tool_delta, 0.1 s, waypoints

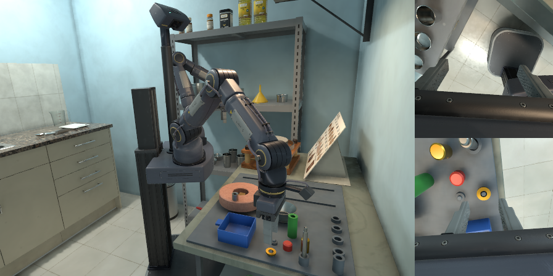R 153 425 573, 0 100 0, -51 0 -86, 46. L 93 292 1576, 1 100 0, 6 0 -100, 110. Base. Camera 503, -1 25 97, 100 5 0

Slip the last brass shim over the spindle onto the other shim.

R501500523 L500500500500500501500 B500500500
